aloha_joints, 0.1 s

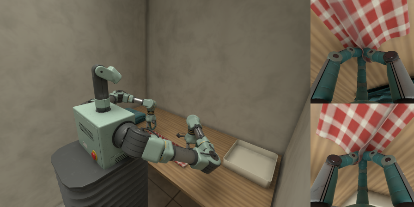R joints 59 35 -56 98 116 -135 102, 514 -214 863, 1 0 -100, 100 -1 1, 0, tips 0 -9 146, 7 4 145, -4 4 144. L joints 86 36 -98 94 114 -95 88, 527 187 864, 1 0 -100, -100 0 -1, 1, tips 0 9 145, 7 -5 145, -6 -5 145. Torso joints 355. Base. Camera -260 -601 1531, 68 64 -36, 69 -72 2
[1.501, 0.626, -1.709, 1.646, 1.985, -1.659, 1.528, 0.01, 0.000, 0.009, 0.145, 0.007, -0.005, 0.145, -0.006, -0.005, 0.145, 1.030, 0.615, -0.972, 1.710, 2.025, -2.362, 1.784, 0.00, 0.000, -0.009, 0.146, 0.007, 0.004, 0.145, -0.004, 0.004, 0.144, 0.355, 0.000, 0.000, 0.000]

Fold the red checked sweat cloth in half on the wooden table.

[1.490, 0.537, -1.719, 1.405, 2.165, -1.750, 1.397, 0.00, 0.000, 0.002, 0.142, -0.001, 0.001, 0.139, 0.003, 0.001, 0.140, 1.079, 0.541, -1.000, 1.478, 2.136, -2.428, 1.713, 0.00, 0.000, -0.001, 0.141, -0.002, -0.001, 0.139, 0.000, 0.000, 0.140, 0.356, 0.000, 0.000, 0.000]
